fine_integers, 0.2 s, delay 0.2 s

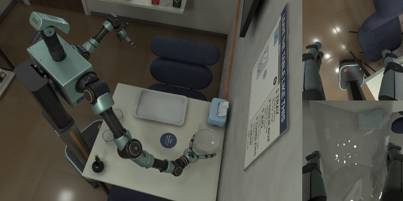R 401 -711 119, 99 -11 -8, 11 99 0, 126, tips 0 -79 144, 12 77 145, -12 78 145. L 609 189 147, 24 -21 -95, 1 -98 22, 126, tips 0 75 145, 12 -74 147, -12 -74 147. Base. Camera -203 -904 1580, 35 37 -86, 71 -70 -1
40058,-71075,11900,890,16493,-890,12610,0,-7862,14383,1152,7732,14501,-1152,7760,14483,60874,18940,14717,29008,500,3562,12610,0,7510,14547,1152,-7406,14655,-1152,-7406,14655,0,0,0

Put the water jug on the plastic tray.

40063,-71079,11905,889,16502,-895,12299,0,-6481,14546,1151,6532,14658,-1151,7651,14573,60867,18945,14719,28996,501,3565,12610,0,7516,14543,1152,-7410,14652,-1151,-7410,14652,-4,1,3
